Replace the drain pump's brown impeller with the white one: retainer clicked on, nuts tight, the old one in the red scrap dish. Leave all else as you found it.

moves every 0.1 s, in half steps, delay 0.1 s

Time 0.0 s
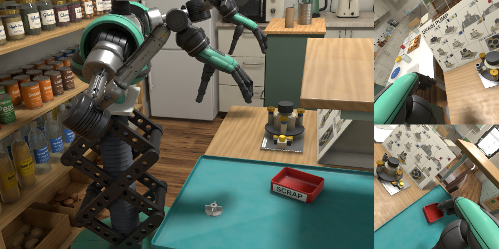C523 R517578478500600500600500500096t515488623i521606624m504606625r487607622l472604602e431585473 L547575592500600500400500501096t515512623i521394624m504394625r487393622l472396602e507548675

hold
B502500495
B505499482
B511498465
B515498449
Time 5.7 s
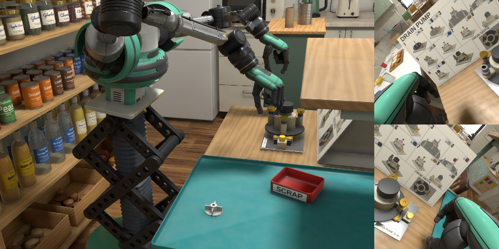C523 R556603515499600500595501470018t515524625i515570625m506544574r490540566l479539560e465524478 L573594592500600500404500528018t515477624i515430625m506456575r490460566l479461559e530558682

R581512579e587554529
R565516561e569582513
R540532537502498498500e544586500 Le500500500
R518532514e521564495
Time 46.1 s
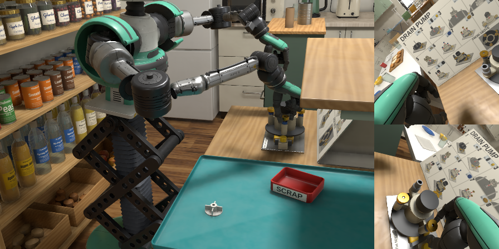C523 R568614527500600500589500546016t515526624i515570625m506544568r490541560l478540554e473573476 L573594591500600500404500528018t515477624i515430625m506456575r490460566l479461559e530558682

R500498500498584500500i500499500m500499504r500499505
R500498502498590498500m500500503r500499503l501500504e524494515
R500498502498592498500m500500502r500500502
R500498502500592500500
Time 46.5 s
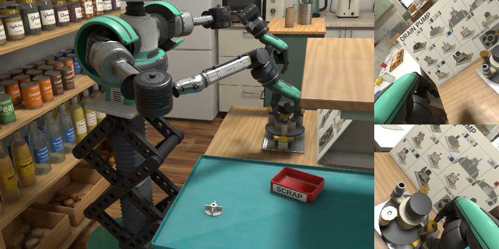C523 R568615527500600500599500489017t515524624i515569625m506543573r490540565l479539559e477572478 L573594591500600500404500528018t515477624i515430625m506456575r490460566l479461559e530558682

R500498502500590500500
R500498502498588500500
R500498502498562500500e541498541
R500498502498528502500
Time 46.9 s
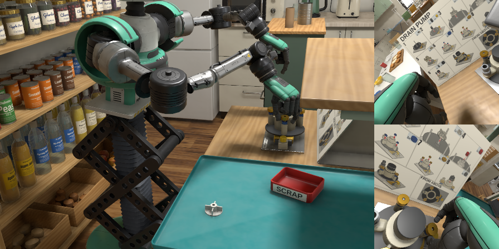C523 R568614527500600501574500433018t514523624i515569625m506543574r490540566l479539560e486574487 L573594591500600500404500528018t515477624i515430625m506456575r490460566l479461559e530558682

hold
Rt501502500
R500500500t501500500i500499500
Ri500496500
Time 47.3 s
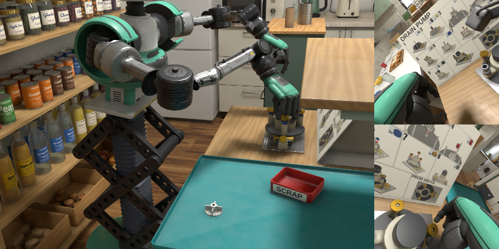C523 R568614527500600500570500429019t515523624i515569625m506543574r490540566l479539560e487573488 L573594591500600500404500528018t515477624i515430625m506456575r490460566l479461559e530558682

R500502500
Ri500495500
Rt500501500i500499500
Rt500506499i501495499m500500499r500500499l500500499
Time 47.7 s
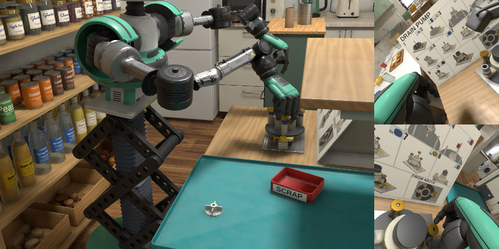C523 R568615527499600500570500429017t515522624i515565625m506543574r490540566l479539560e487573488 L573594591500600500404500528018t515477624i515430625m506456575r490460566l479461559e530558682

Rt500513498i501490497m500500497r500500497l500500497
Rt501517496i502486495
Rm500500497r500500497l501500497
Rt501517496i502489497m500500497r500500497
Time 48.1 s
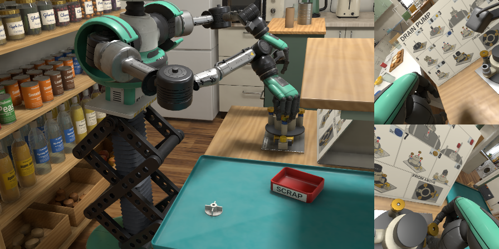C523 R568615528499600500570500429011t515525624i516559624m507543571r490540563l479539557e487573488 L573594592500600500404500528018t515477624i515430625m506456575r490460566l479461559e530558682

Rm500500497l501501498
Rm500500497r500500497l500500498
Ri501489496m500500497l500500498
Rm500500497r500501497l500500498
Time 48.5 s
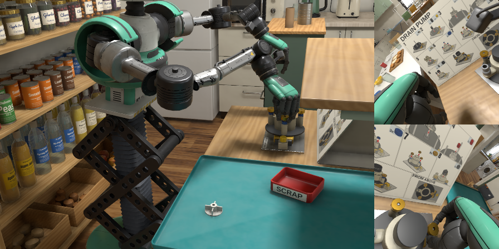C523 R568615528499600500570500429011t515526624i516559624m507544567r490540560l479540554e487573488 L573594592500600500404500528018t515477624i515430625m506456575r490460566l479461559e530558682

hold
Rm500500497r500501498l500501498
R500498498
R500496498500488500500
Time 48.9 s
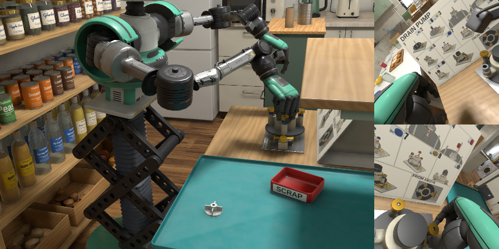C523 R568615528499600500570500429011t515526624i516559624m507544564r490541557l478541552e487573488 L573594592500600500404500528018t515477624i515430625m506456575r490460566l479461559e530558682

R500494498500470500500m500501499r499502499l500501499
R500494496500440500500
R500494496500414500500
R500494496500398498500e444490449
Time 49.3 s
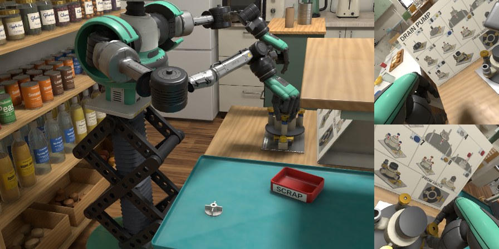C523 R568614528499600499592501460011t516526624i516559624m507545563r490543556l478542551e480573481 L573594592500600500404500528018t515477624i515430625m506456575r490460566l479461559e530558682

R500494498502392498500
R500494500502392500500t502515496i503485495
R500494502502396500500
R500494504504424499500t500511497i503483494
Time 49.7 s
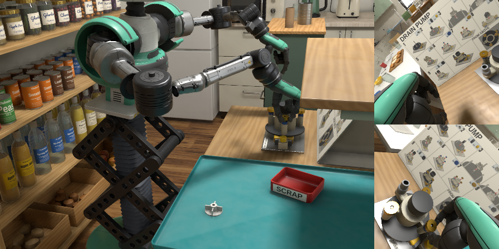C523 R569614526499600498594502533001t515536622i516560625m507545563r490543556l478542551e473572475 L573594591500600500404500528018t515477624i515430625m506456575r490460566l479461559e530558682

R497494508504464499500t501503499i502487495
R493494509502490498500t501501500i501490496
Rt501499500i501493497
Rt501498501i501494498
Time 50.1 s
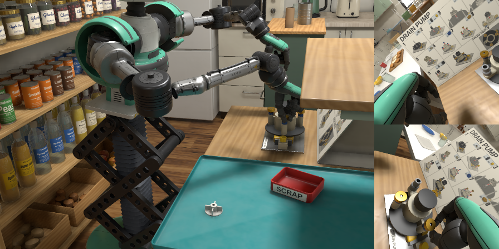C523 R569614526500600499588500547001t515536622i516559625m507545563r490543556l478542551e473572475 L573594591500600500404500528018t515477624i515430625m506456575r490460566l479461559e530558682

Rt501499500i501496499
R495496509502500500500t500501500i500498500
R495496507500502500500t500501500i500499500
Rt500499500i500500499
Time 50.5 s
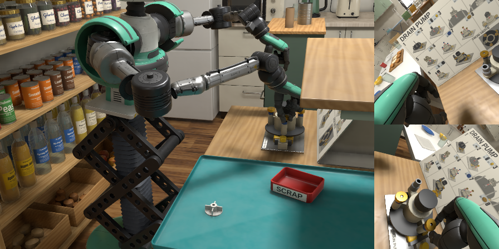C523 R569614527500600500589500546003t515535623i515561625m507545563r490543556l478542551e473572475 L573594591500600500404500528018t515477624i515430625m506456575r490460566l479461559e530558682

Rt500498500i500500499
Rt500497500i500501499
R497500506t500494501i500504500m500500502r500499502l500499501
R498504504502496500500t500493501i500506500m500497504r501497503l501497503
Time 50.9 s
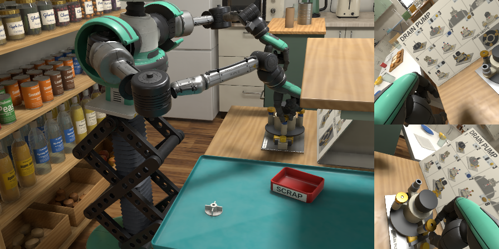C523 R568614527500600499589500546009t514531623i515565625m507545563r490542556l478542551e473572475 L573594591500600500404500528018t515477624i515430625m506456575r490460566l479461559e530558682

R498506502502506500500i500506500m500499507r500498506l500499504
R500504500500540500500t501496500m499500506r500499504l501499503
R500500500498572500500t501498500i500501500m499501506l501500505
R500498502498588500500m500500505r500500502e517492510
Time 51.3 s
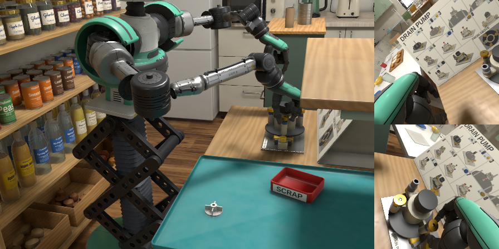C523 R568615527500600500597500523017t515525624i515571625m506543571r490540562l479539556e473572475 L573594591500600500404500528018t515477624i515430625m506456575r490460566l479461559e530558682

R500498502500592500500t500499501m500500502r500500502l500500504
R500498500500592498500m500500502r500500502l500500502
R500498502498592498500i500499500r500500502
R500498502498592500500r500500502e556500549
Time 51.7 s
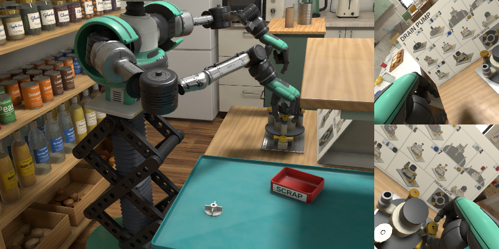C523 R568615527500600501591500459018t515524625i515570625m506543574r490540564l478539559e480573481 L573594591500600500404500528018t515477624i515430625m506456575r490460566l479461559e530558682

R500498502498580500500
R500498500498548500500r500500501
hold
hold
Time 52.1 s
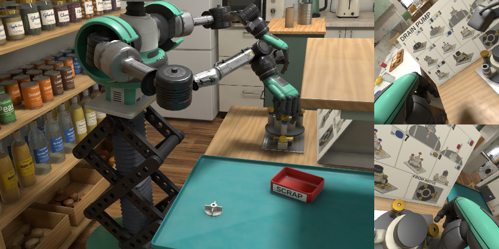C523 R568615527501600500570500429019t514523625i515570625m506543574r490540566l479539560e486573487 L573594592500600500404500528018t515477624i515430625m506456575r490460566l479461559e530558682

Rt501502499
Ri500498500
R498500500i500497501
Rt501501500i500497500
Rt501500500i500495500
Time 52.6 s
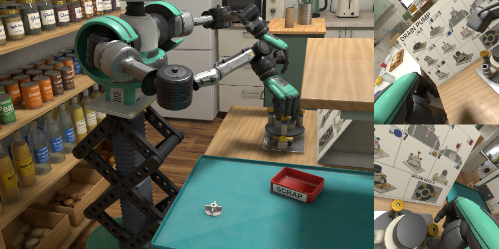C523 R568615527500600500570500429017t515523624i515568626m506543574r490540566l479539560e486573487 L573594592500600500404500528018t515477624i515430625m506456575r490460566l479461559e530558682

Rt500501500i500498499
Rt500507499i500494499m500501499r500500499l500500499
Rt501513497i501489497m500500497r500500497l500500497
Rt501517496i502486496m500500497l501500497
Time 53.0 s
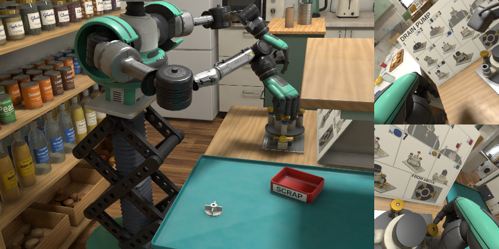C523 R568615527500600500570500429014t515524624i516562625m506543574r490540565l478539559e486573487 L573594591500600500404500528018t515477624i515430625m506456575r490460566l479461559e530558682

R500498500500496500500m500500497r500500497
R502494498500482500500t502517496i502489496m500500497r500500497l501501498
R502492498500460500500m500500497l501500498
R502492498500430500500m500500497r500500497l500500498
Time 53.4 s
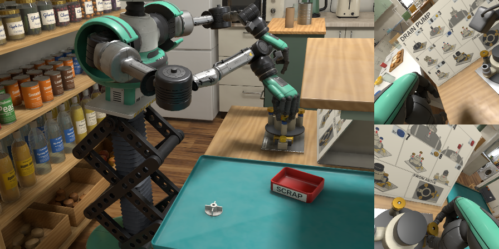C523 R568615527500600500576500435009t515527624i516559624m506543570r490540561l479540556e484573485 L573594591500600500404500528018t515477624i515430625m506456575r490460566l479461559e530558682

R502494498500406500500i502489496m500500497l500500498e446490449
R500494498500394500500t502517495i502487496m500500497r500501497l500500498
R498494500500392500500
R498494500502394498500t500515496i502485495m500500497r500501498l500501498
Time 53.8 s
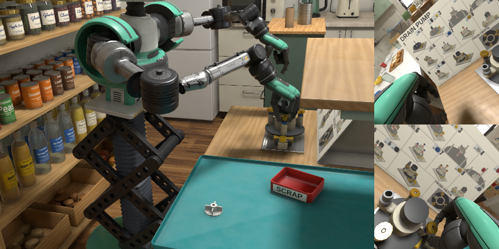C523 R568614527499600499600501495007t516530624i516560625m507544566r490540558l479540553e475572476 L573594591500600500404500528018t515477624i515430625m506456575r490460566l479461559e530558682

R500494500502404498500t499513497i503483494m500501498r500501499
R498494500502440498500
R498494502502476498500t499510497i503484494m500501499r499501499l500501499e498494498
Rt500507498i502485495r499501499
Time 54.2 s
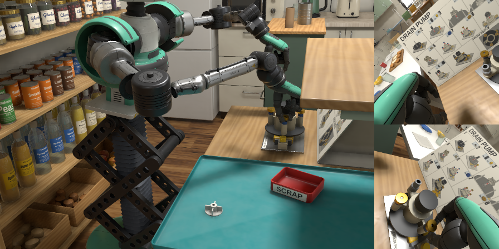C523 R569614527501600499588500547004t514534623i516561625m507544563r490541557l478541551e473571475 L573594591500600500404500528018t515477624i515430625m506456575r490460566l479461559e530558682

R494496503t502502499i501488496r500501499
Rt502501500i501493498
R494496503500502500500t501501500i501498500
Rt499500500i501500500r500499500
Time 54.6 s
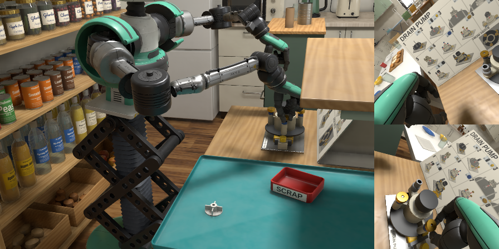C523 R568614527501600499588499547004t514534623i515562625m507545563r490542556l478542551e473571475 L573594591500600500404500528018t515477624i515430625m506456575r490460566l479461559e530558682

R494498503500502500500t500499500i501500500
R496498503t500498500i500500499
Rt500497500i500500499
Rt500495500i500503499m500500502r500500502l500499501
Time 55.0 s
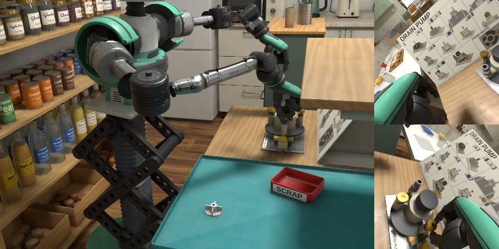C523 R568614527501600499589499546007t513533623i515565626m507545563r490541556l478542551e472571475 L573594591500600500404500528018t515477624i515430625m506456575r490460566l479461559e530558682

R498502502500498502500t501494501i500504500m500499505r500499503l501497503
R498506502500504500500t502494501i500504500m500500506r500499507l501498505
R500506500500536500500m500500506
R500502498500570500500i499500500m500500506l500500502
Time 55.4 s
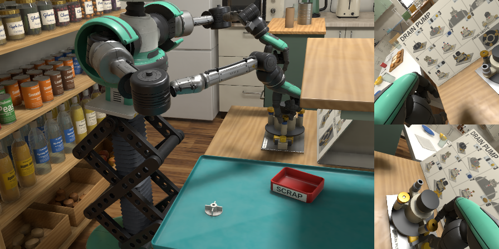C523 R568615527501600499590500543016t514526624i515570625m507544568r490540561l479539555e472571475 L573594591500600500404500528018t515477624i515430625m506456575r490460566l479461559e530558682

R500498500500588500500m500499504r500500502l500500503
R500498502500592500500t500499500i500499500m500499503r500500502
R500498502500592498500r500500502
R500498502500590498500r500500502l500500502e548500538
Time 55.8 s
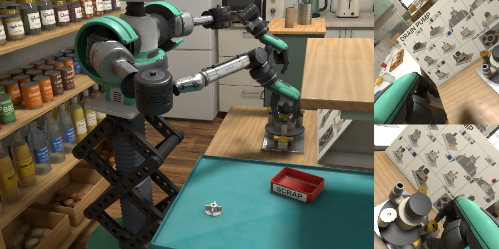C523 R568615527500600500599500484016t515525624i515570625m507543574r490540565l479539558e477572478 L573594591500600500404500528018t515477624i515430625m506456575r490460566l479461559e530558682

R500500502500590500500
R500498502498582502500
R498500502498552502500
hold
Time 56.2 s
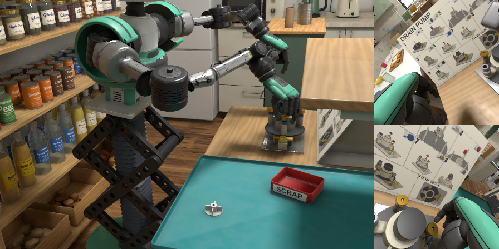C523 R568614527500600500573500431018t514524624i515570625m507543574r490540566l478539560e486573487 L573594591500600500404500528018t515477624i515430625m506456575r490460566l479461559e530558682

Rt501501501
hold
Rt501500500i500497500
R502498500i500495500
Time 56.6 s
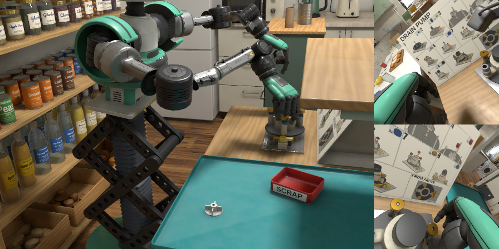C523 R568615527500600500570500429017t515524625i515569625m507543574r490540566l478539560e486573487 L573594591500600500404500528018t515477624i515430625m506456575r490460566l479461559e530558682

hold
Ri500495500
R500500502t501506499i500497499r500500499l501500499
Rt501513497i501492497m500500498r500500497l501500498
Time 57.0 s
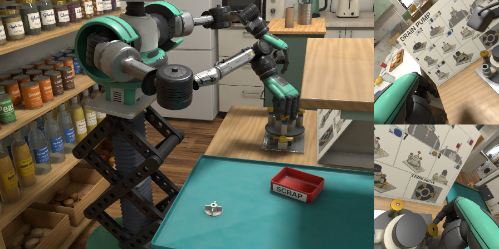C523 R568614527500600500570500429015t515523624i515563625m507543574r490540566l479539560e487573487 L573594591500600500404500528018t515477624i515430625m506456575r490460566l479461559e530558682

Rt502518496i502488496m500500497l501500497
Rt502517496i502489497m500500497r500500497
R502498498t503517496i502490497m500500497r500500497l500500497
Ri502489496m500500497r500500497
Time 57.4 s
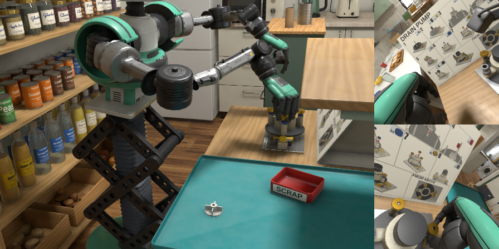C523 R567615528499600500570500429009t514527624i516559624m507543570r490540562l479539556e487573487 L573594591500600500404500528018t515477624i515430625m506456575r490460566l479461559e530558682

Rt503517495m500500497r500500497l500501498
Ri501489496m500500497r500500497l501501498
Rm500500497l500501498
Rm500500497r500501498l500501498
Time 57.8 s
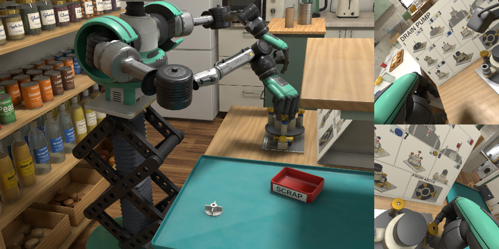C523 R568615528499600500570500429009t513527624i516559624m507543567r491540559l479540553e487573487 L573594591500600500404500528018t515477624i515430625m506456575r490460566l479461559e530558682

R502498498500498500500
R502496498500484500500m500501498r499501499l500501499
R504492499500464500500
R502492498500432500500m500501498r499501499l500501499e459490459
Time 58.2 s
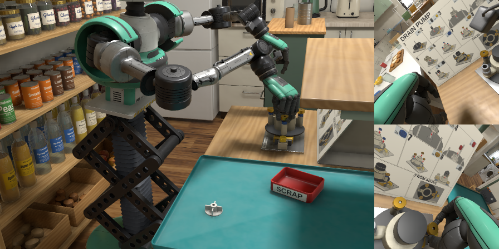C523 R568614528499600499578500438009t514527624i516559624m507544564r490541557l478541552e485573485 L573594591500600500404500528018t515477624i515430625m506456575r490460566l479461559e530558682

R502494498500406500500e446488449
R502494498502394498500
R500494498502392498500t502516496i502487496r500502499
R500494500502394498500
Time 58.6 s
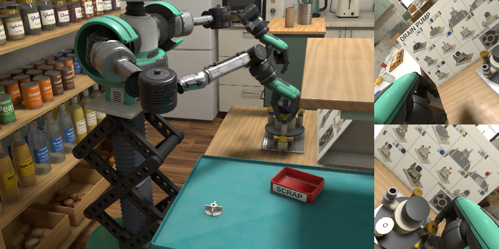C523 R568614527499600499600501503007t516530623i516560624m507545562r490542556l478542551e475571476 L573594591500600500404500528018t515477624i515430625m506456575r490460566l479461559e530558682

R500494500502402498500i502485495
R500494502502436498500t500512497i503483494
Rt499510497i503485495
hold
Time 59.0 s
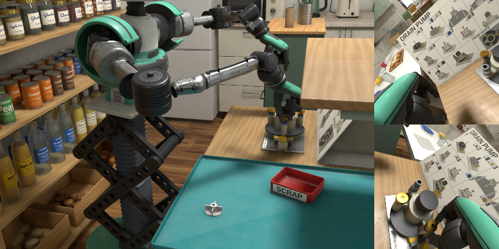C523 R568614527500600499588500548006t516532624i516561625m507545562r490543556l478542551e473572475 L573594591500600500404500528018t515477624i515430625m506456575r490460566l479461559e530558682

Rt499509497i502487495
Rt499506499i501490497
Rt500502499i500496499
R496496500500502500500t501500500i501500500
Rt501499500i501501500
